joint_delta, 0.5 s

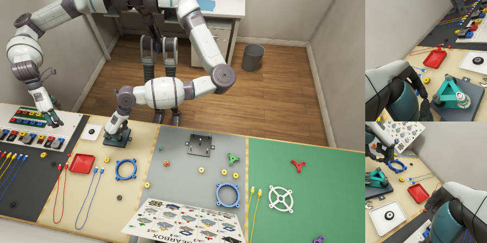R joints 60 70 -41 117 68 -60 12, 651 -333 173, 0 -1 -100, 88 47 -1, 84, tips 21 6 153, 30 110 154, 6 110 155. L joints 84 38 -77 112 42 -66 46, 675 -7 101, -1 0 -100, -87 50 1, 0, tips 24 -42 134, 27 -70 136, 9 -55 79. Torso joints 485. Base. Camera 1069 439 984, -51 -13 -85, -18 98 -4

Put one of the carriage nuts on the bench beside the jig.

R500500500500500499500499t500500500i500500500m500500500 L465523508531412412661500t501494497i501505497m500500500 B500500500
